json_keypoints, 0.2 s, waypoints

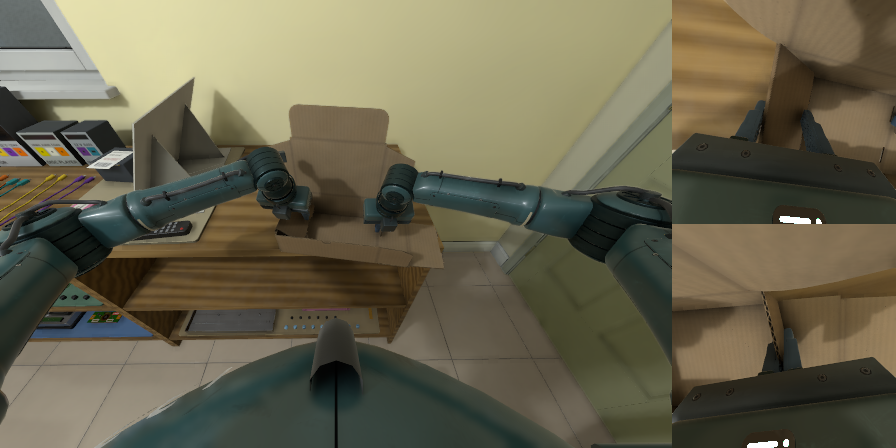R 540 -121 818, 35 0 -94, 0 -100 0, 2. L 548 108 862, 43 -6 -90, -15 -99 0, 50. Base. Head 0 45. Camera 109 0 1262, 71 0 -71, 0 -100 0
{"right": {"points": [498.0, -121.7, 930.0, 540.2, -109.9, 817.8, 540.2, -132.2, 817.7]}, "left": {"points": [495.9, 115.5, 969.7, 542.1, 73.4, 861.5, 553.0, 142.3, 861.8]}, "base": [0.0, 0.0, 0.000], "head": [0.001, 0.786]}

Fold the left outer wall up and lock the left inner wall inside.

{"right": {"points": [498.0, -121.5, 913.7, 538.3, -111.8, 800.7, 538.4, -132.1, 800.8]}, "left": {"points": [509.1, 113.4, 977.8, 525.1, 64.7, 859.6, 539.8, 157.4, 860.6]}, "base": [-0.4, 0.1, 0.000]}
